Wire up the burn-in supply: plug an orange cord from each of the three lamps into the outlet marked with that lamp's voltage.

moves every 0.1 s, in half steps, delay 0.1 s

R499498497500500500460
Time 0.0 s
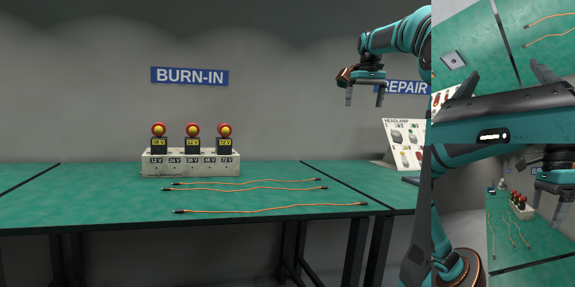C510 R644502477500600500400500499110

R483502497503496499460
R461510496504490500460
R423520492511480502460
R393530488517470503460
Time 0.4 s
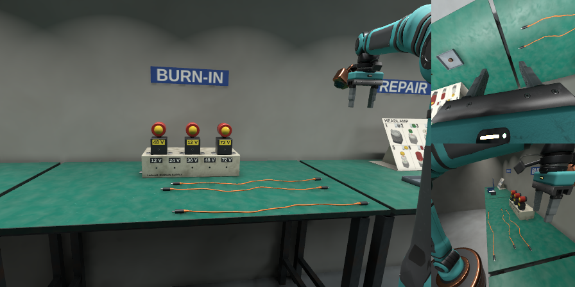C510 R638504477500600502400500493046

R368538488521462503480
R359542487521460503500
R354546489520460505500
R352546488520460509500
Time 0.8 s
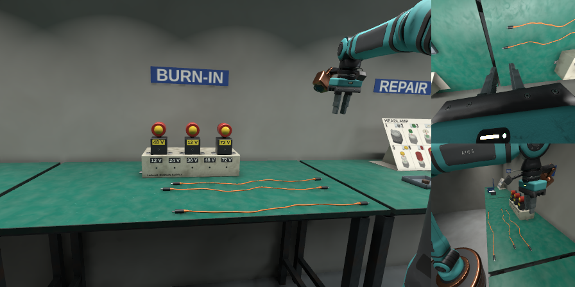C510 R613512476496599514405501469026

R353546486519462511500
R353544486519462511500
R353546486519462511500
R353546486518462513500
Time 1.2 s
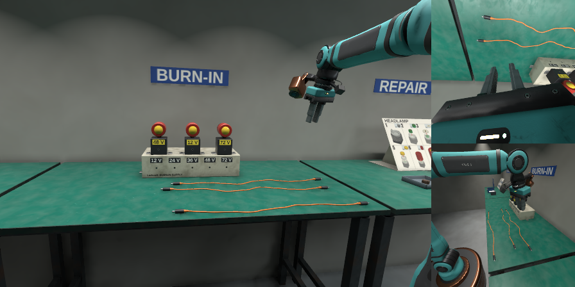C510 R583521473485596525417501445026

R353548486517462515500
R353546486514462515500
R353546486514462515500
R353546486513462517500
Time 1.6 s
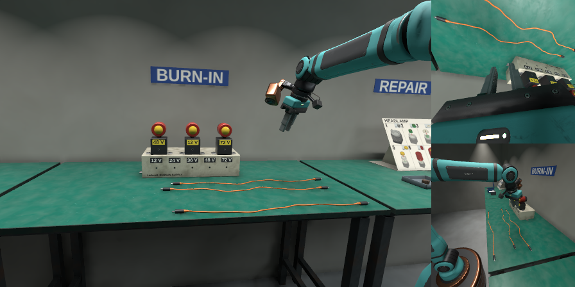C510 R557530471471592528432501427026

R355548487512462519500
R356548485512462519500
R356548485510462518500
R356548485509462519500
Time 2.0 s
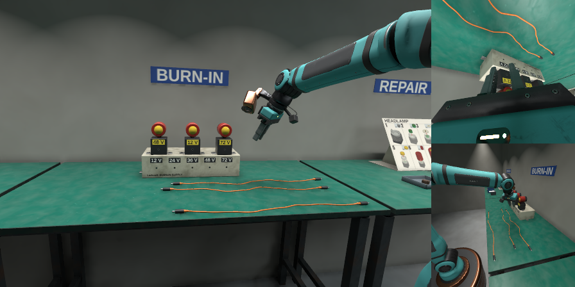C510 R534538469458587526448501414026

R356548485508462521500
R357550486508460521500
R357550486506460522500
R359550487506460522500
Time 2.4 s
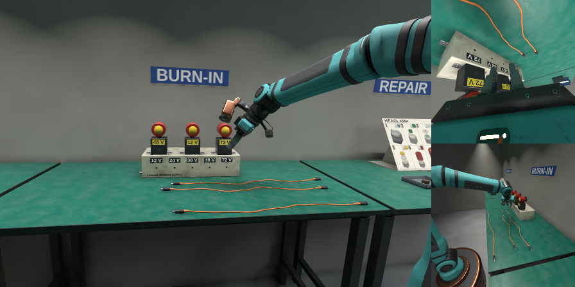C510 R507548467442580518471500404026

R359552487503460523500
R360552485502458524500
R365554486502458524500
R373556488501458526500
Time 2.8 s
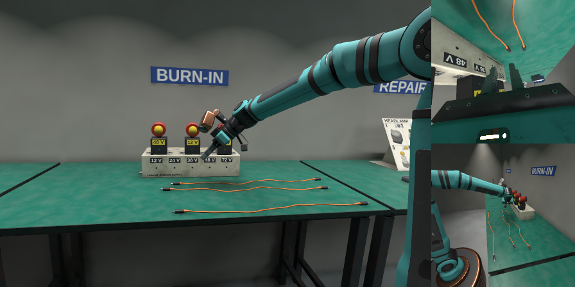C510 R482558465430571503496500400026

R393554488499462522500
R419550492498468520500
R451534492497478512500
R479514497
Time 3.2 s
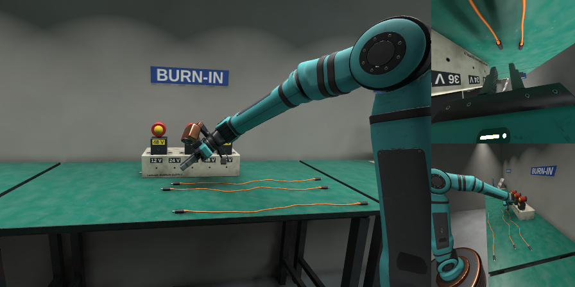C510 R465568463423562486517500401026

hold
hold
hold
R501500498
R501498498
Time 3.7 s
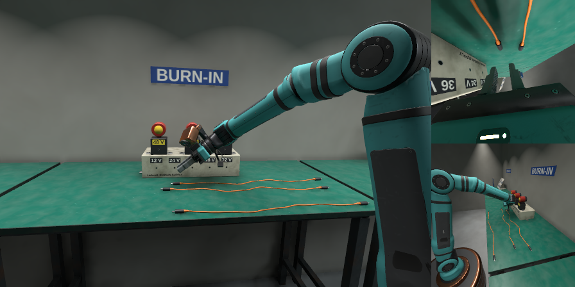C510 R465568463423562486518500402026

hold
R502494497
hold
hold
hold
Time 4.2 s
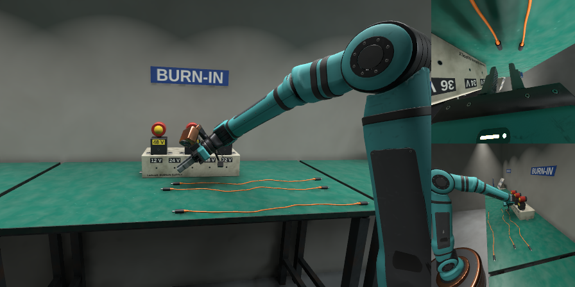C510 R465568463423562486518500402026

R501502498
R498524496
R495548497
R492558498
R497552498
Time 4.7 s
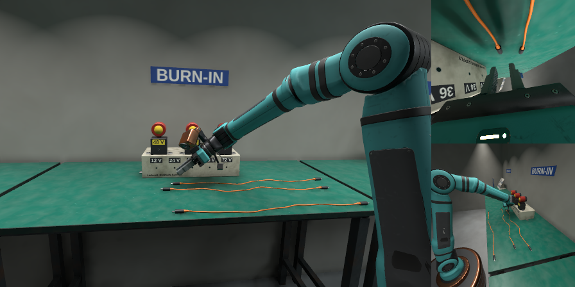C510 R464575463423562486518500402026

R499536497502500501500
R501524498
R501512498
hold
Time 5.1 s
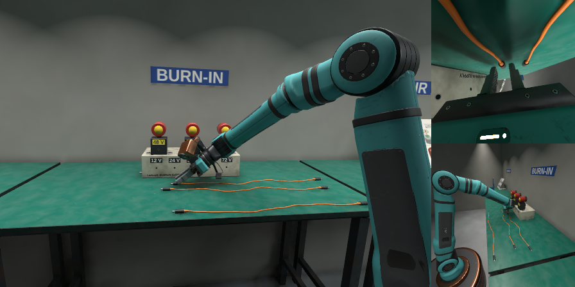C510 R463581463422561486518500402026

hold
hold
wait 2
R501498498500500500474
hold
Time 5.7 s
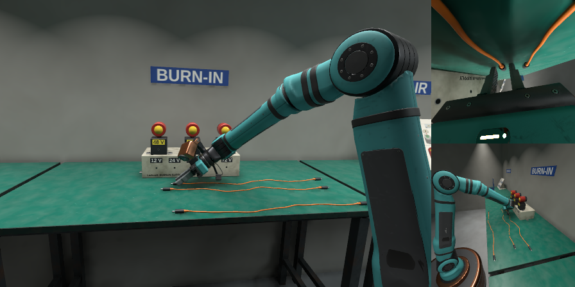C510 R463581463422562486518500402026

hold
hold
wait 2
R507474500500506500500
R513450501501514498500
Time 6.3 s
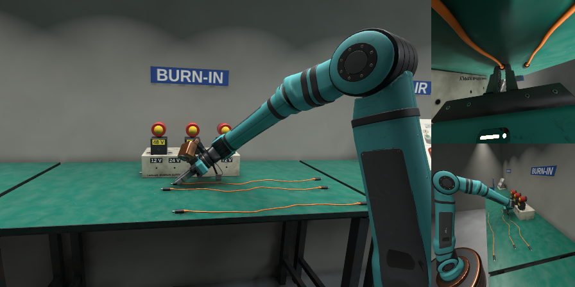C510 R463581463422562487517500401011

R527428504501536494500
R539426509501556491500
R551436511499572490500
R558450515501576491500
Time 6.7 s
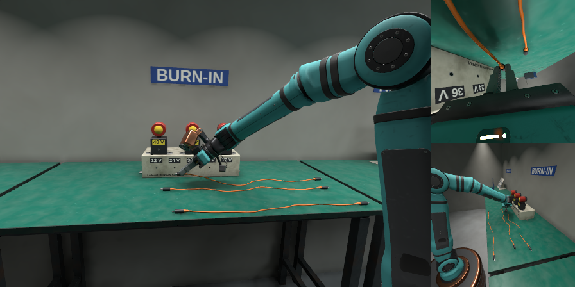C510 R471568465426566513481499402011

R560468516500574493500
R556478514501570494500
R550488513500562496500
R544494512501554498500
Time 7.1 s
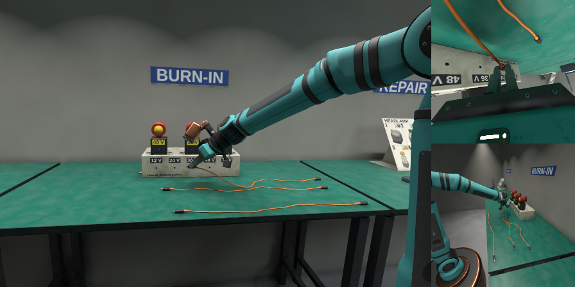C510 R480564467440569541443500418011

R540498512502548501500
R535500511502542501500
R532502509503538502500
R530504508503536502500
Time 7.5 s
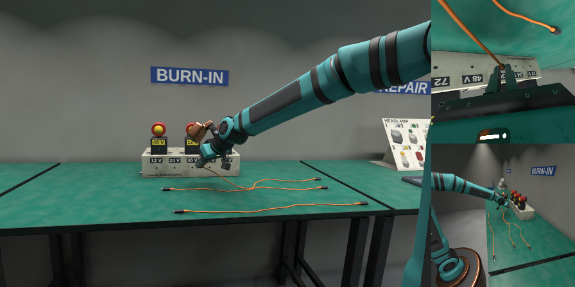C510 R486565469451568555426500433011

R527504509503536502500
R529506510503536502500
R528508512503536502500
R529512514505538503500
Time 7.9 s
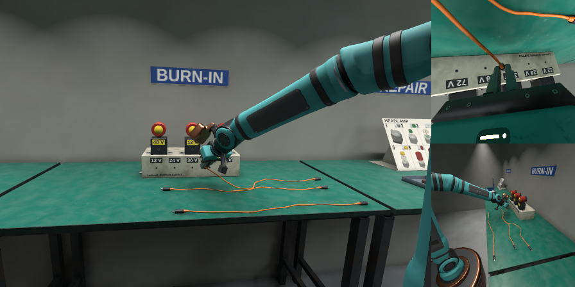C510 R491567472465566567411500454011

R528514519506542501500
R527516525508544502500
R521516535508542502500
R516514540508534502500
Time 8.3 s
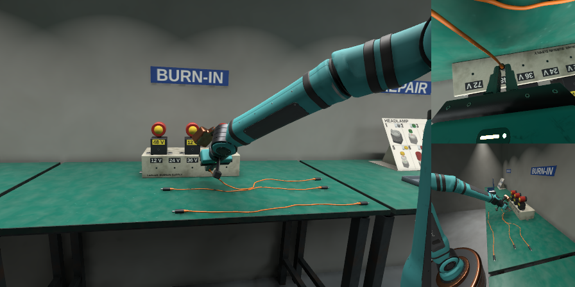C510 R495570476481563575403500475011

R509508528504522500500
hold
hold
hold
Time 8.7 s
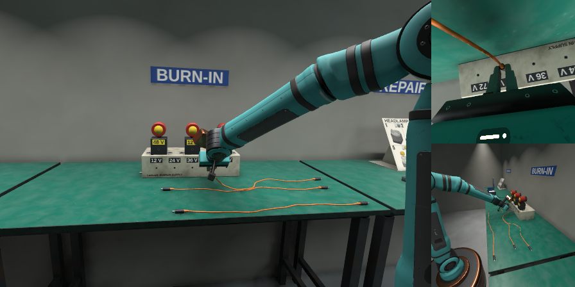C510 R496571480488561578401500485011

hold
R501498505
R501498514
R500498516
R500498516
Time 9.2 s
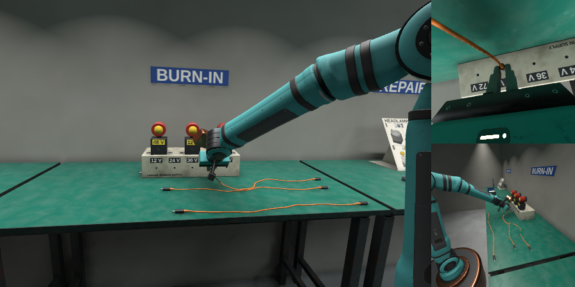C510 R496571481488562578401500485011

R500496512
R500496512
R499496513
R498496515
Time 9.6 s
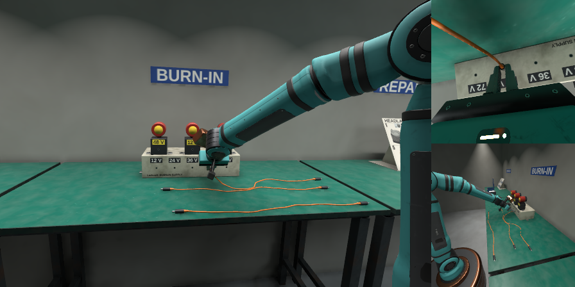C510 R496571484488562578401500485011

R498496515502500501500
R497496517
R498496515
hold
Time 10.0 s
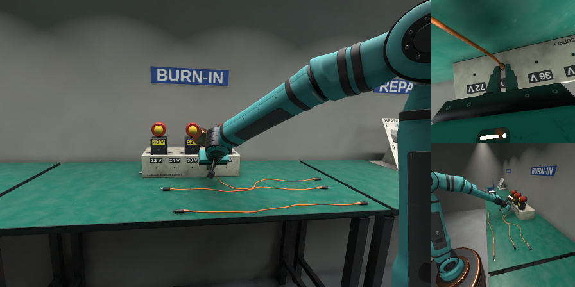C510 R495571486488562578401500485011

hold
R502496501
R503498495
hold
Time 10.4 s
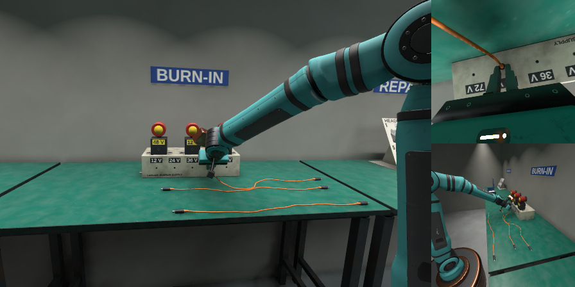C510 R495571486488561578401500484011

hold
hold
R503496495500502500514
hold
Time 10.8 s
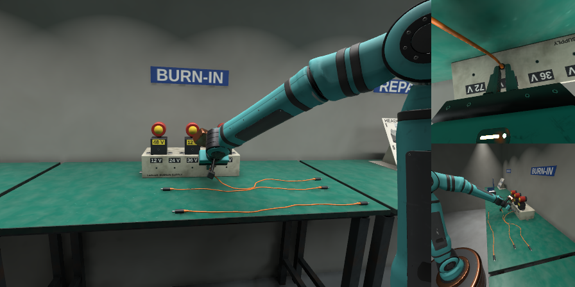C510 R495571486488561578401500485019

hold
R501498498
hold
hold
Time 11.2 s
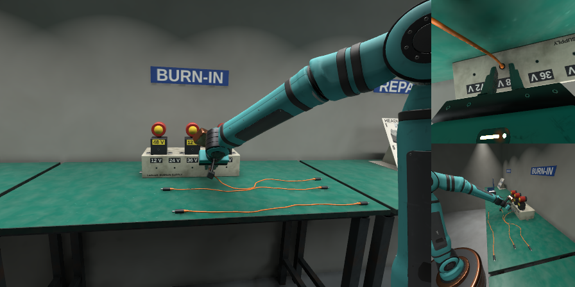C510 R495571485488561578401500485025

hold
R501482482500496500500
R498466464498490499500
R486456445497472498500
R474458438494458499500
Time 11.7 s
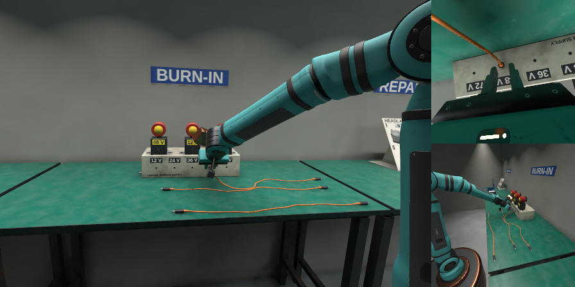C510 R495568482485562577402500481025

R464468442494450499500
R464474451494452499500
R465484461496456500500
R466488466496458500500
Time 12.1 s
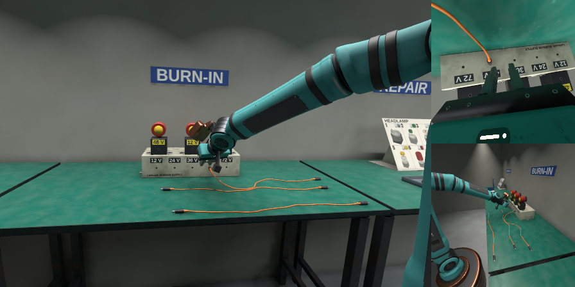C510 R488563471463565566413501451025

R467492469497460501500
R467494469498462499500
R466494471500462500500
R466494471500462500500
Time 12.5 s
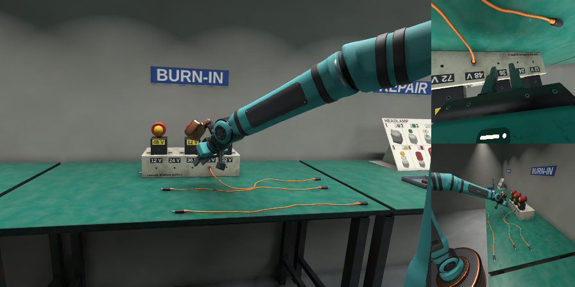C510 R482562465449566555427501432025

R464496470499460502500
R462496466499456502500
R457498463501450503500
R451500457501444505500
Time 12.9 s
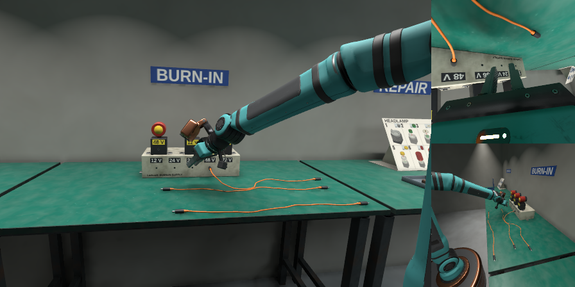C510 R476562461438566542444500417025

R446502454502436508500
R442508452503430511500
R443514455502428513500
R451524462501436514500
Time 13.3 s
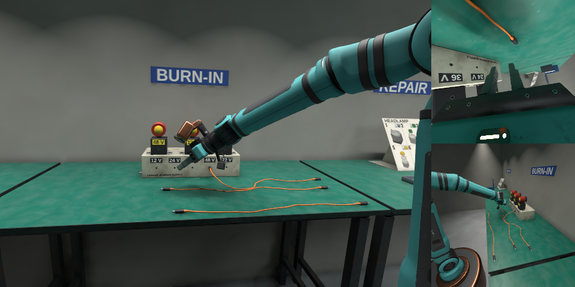C510 R464564452422562511486501401025

R462532471499448513500
R476526481499466509500
hold
hold
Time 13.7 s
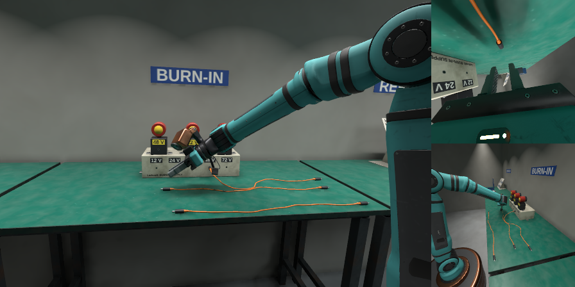C510 R458568448418557492510501401025

R504498498
hold
hold
hold
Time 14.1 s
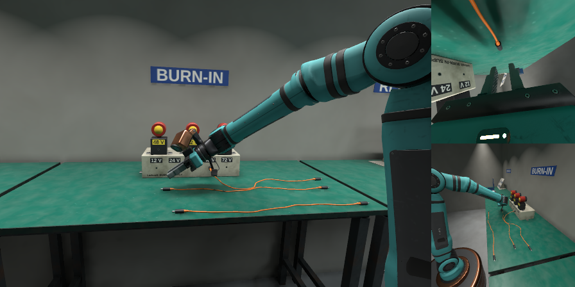C510 R459569448418557491511500401025

R498522496
R495544497498500499500
R492556498
R497548498
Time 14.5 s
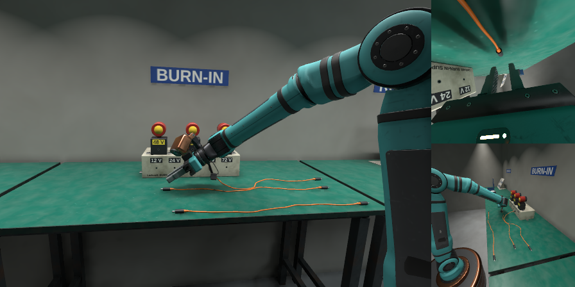C510 R458575448419557491511499401025

R499534497
R502526497
R501514498
hold
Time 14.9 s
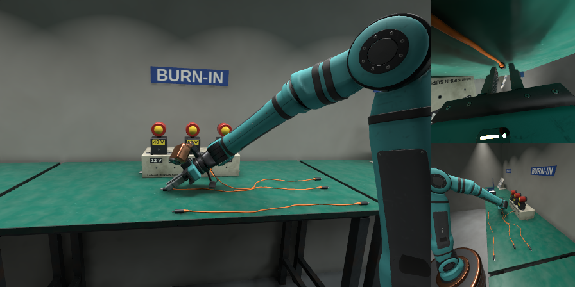C510 R457581448419557491511499401025

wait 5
R503496499
hold
hold
R501496498500502500475
hold
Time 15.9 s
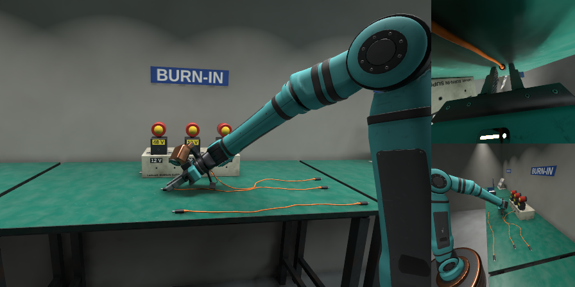C510 R457581448419557491511499401013

hold
hold
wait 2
R499476502502506497500
R495456504501516494500
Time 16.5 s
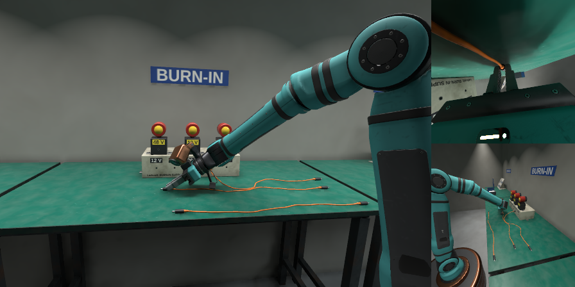C510 R457579449419558493508500400011

R488446509501536487500
R480454514499554481500
R477468519499560481500
R477476519499558486500
